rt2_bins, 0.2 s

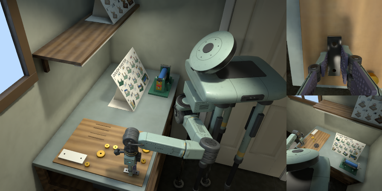R 580 287 28, 0 0 -100, -34 -94 0, 24. Base. Camera 653 1026 1082, -13 -78 -61, -99 14 3

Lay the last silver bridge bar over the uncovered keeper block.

0 126 123 145 128 128 128 213 128 128 128
